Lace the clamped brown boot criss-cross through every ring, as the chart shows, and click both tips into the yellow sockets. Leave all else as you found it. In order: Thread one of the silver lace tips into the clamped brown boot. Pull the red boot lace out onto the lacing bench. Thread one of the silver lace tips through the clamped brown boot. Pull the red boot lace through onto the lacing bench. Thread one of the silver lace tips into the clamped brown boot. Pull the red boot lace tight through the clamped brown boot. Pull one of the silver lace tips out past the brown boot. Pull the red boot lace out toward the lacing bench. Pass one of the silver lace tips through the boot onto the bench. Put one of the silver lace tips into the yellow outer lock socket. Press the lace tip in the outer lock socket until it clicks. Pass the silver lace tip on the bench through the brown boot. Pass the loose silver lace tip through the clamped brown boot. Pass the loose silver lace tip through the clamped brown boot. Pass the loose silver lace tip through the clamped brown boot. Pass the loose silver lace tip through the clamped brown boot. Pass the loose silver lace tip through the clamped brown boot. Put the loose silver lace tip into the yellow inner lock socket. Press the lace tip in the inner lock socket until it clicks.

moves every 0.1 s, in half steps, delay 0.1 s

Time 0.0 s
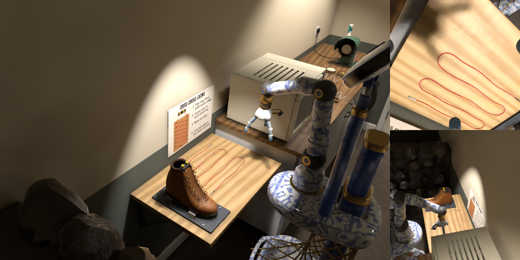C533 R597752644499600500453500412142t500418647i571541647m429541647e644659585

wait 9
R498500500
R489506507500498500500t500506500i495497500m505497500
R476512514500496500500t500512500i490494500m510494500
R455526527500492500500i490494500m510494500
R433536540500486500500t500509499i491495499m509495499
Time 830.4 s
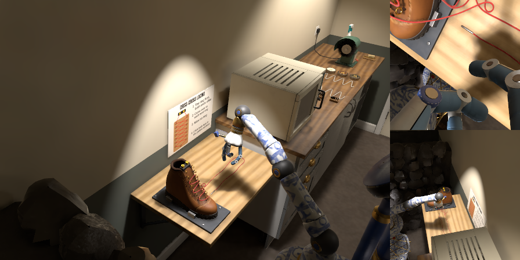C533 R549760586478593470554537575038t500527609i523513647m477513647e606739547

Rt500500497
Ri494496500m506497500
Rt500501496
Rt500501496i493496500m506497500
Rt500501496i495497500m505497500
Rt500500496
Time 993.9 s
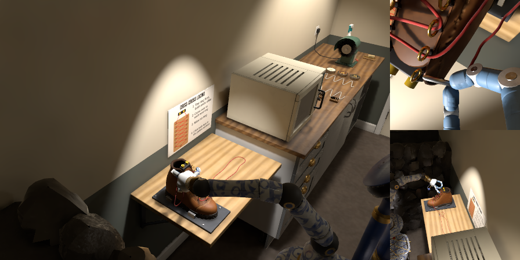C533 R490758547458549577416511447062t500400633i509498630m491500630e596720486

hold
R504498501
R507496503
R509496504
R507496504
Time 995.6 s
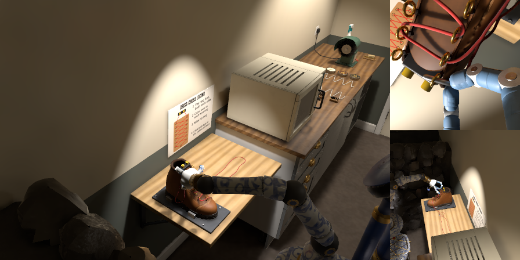C533 R494756549458549577416511447062t500400634i509498630m491500630e599717486

R502502501514492489500
R502502501514494491500
R502502501514494491500
R500504502512494491500
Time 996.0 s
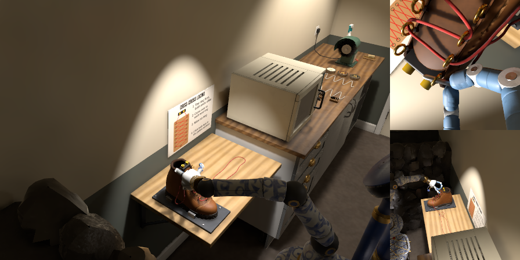C533 R494757550458544579420522445062t500400634i509498630m491500630e600717485

R500502502507496494500
R500500500
hold
hold
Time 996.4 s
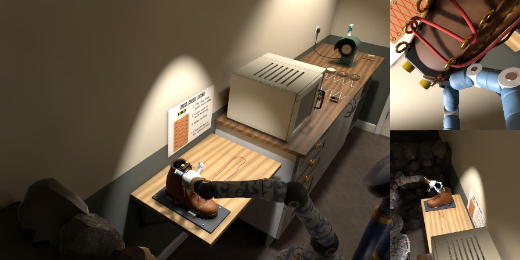C533 R494757550457542580422528444062t500400634i509498630m491500630e600717485

hold
R502498501504504499500t500521511i541529515m459527515
R503498503508508498500t500542514i557538514m443537514
R502498501510512498500t500533511i556539509m442539509
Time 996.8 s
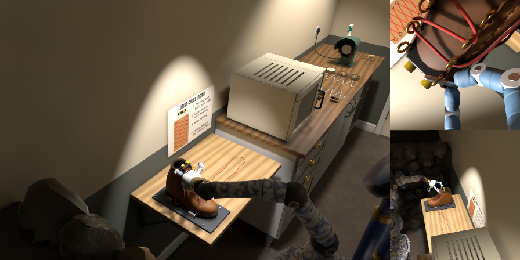C533 R495757550459541581421529446075t500410639i521508640m479509640e599717484

R502498500510512498500t500515504i529520501m471520501
R501498496508512500500t500493500i510508500m490507500
R503496493508512500500t500486500i506503502m496502502
R504494491506508499500i504502501
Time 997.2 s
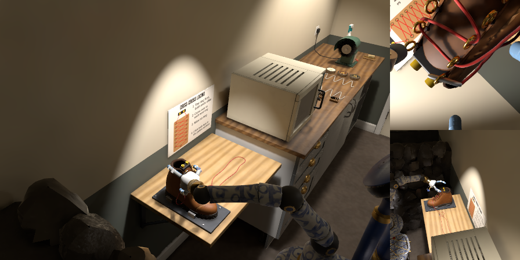C533 R495756550466536587417533455130t500430647i564538646m435538646e596720482

R506494490504506499500
R509492486
R510490481501500498500
R510490483504498493500
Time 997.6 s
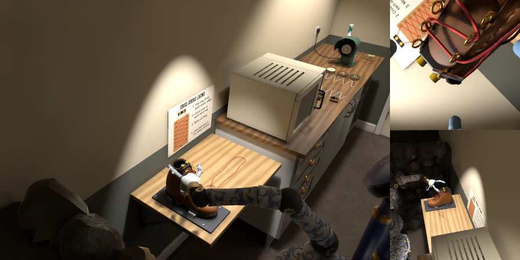C533 R497755547470534589416534458141t500421647i568539646m432539647e595721480

R507492488509498486500
R504496491511496479500
R503498493511496475500
R503498495513496474500
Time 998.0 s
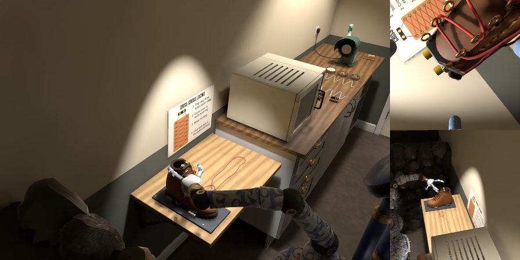C533 R498753545471532590422546459141t500421647i568539646m432539647e596720479

R503498497513496474500
R503498495514496472500
R503498495513496468500
R503498495513496468500
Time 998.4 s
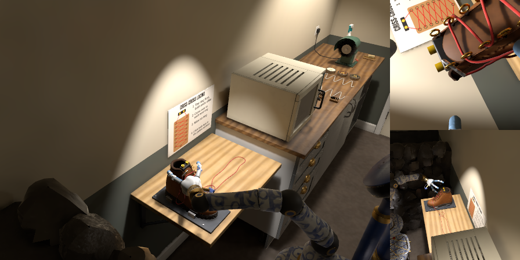C533 R499753544474528592434564462141t500421647i568539646m432539647e595721478

R505496497513496468500
R503498495513496468500
R503498495515496468500
R503498495515496468500
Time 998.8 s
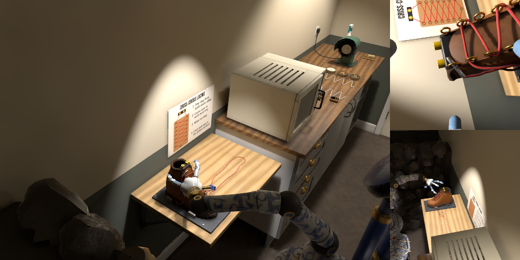C533 R500752543478525594452581467141t500421647i568539646m432539647e594723478

R503498495513498468500
R503498495513498466500
R503498495513498466500
R503498495513498468500
